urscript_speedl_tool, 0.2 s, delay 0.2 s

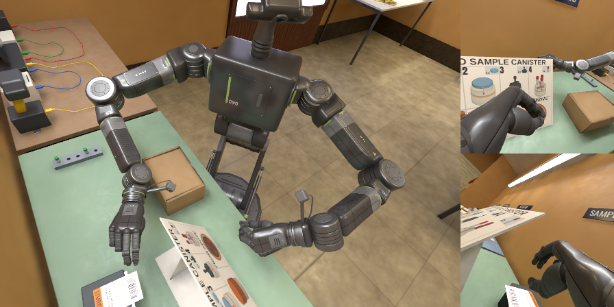R -159 673 194, 8 64 -76, 7 -76 -64, 24, tips 15 27 124, 23 66 125, 6 66 126, -10 40 66, -21 39 60. L 133 643 283, -42 71 57, 81 0 59, 0, tips 15 -42 124, 24 -51 126, 6 -50 125, -10 -41 60, -21 -40 55. Base. Camera 1648, 11 76 65, 99 -14 0

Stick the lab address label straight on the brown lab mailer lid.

speedl(in_tool([0.008, 0.002, -0.005, 0.00, 0.00, 0.00]), a=5) # right
rq_move(191) # right
set_thumb([0.000, 0.000, 0.000]) # right
set_index([0.000, 0.000, 0.000]) # right
set_middle([0.000, 0.000, 0.000]) # right
set_ring([0.000, 0.000, 0.000]) # right
set_little([0.000, 0.000, 0.000]) # right
speedl(in_tool([0.000, 0.009, -0.002, 0.00, 0.00, 0.00]), a=5) # left
rq_move(255) # left
set_thumb([0.000, 0.000, 0.000]) # left
set_index([0.000, 0.000, 0.000]) # left
set_middle([0.000, 0.000, 0.000]) # left
set_ring([0.000, 0.000, 0.000]) # left
set_little([0.000, 0.000, 0.000]) # left
set_base([-0.004, 0.002, -0.01])
